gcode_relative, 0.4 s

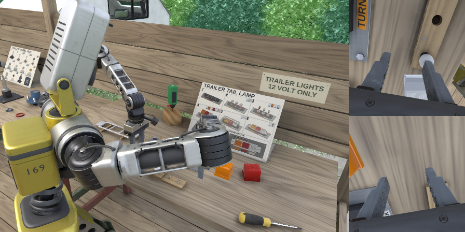R 474 -177 894, 0 0 -100, -91 -42 -1, 54. L 330 107 906, 1 0 -100, -91 -42 -1, 48. Base. Camera -74 -745 1514, 51 73 -44, 83 -56 3

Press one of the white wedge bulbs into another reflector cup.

T2 G91 G1 X-32.5 Y-6.0 Z-3.2 A-0.2 B0.0 C0.1 S48.0
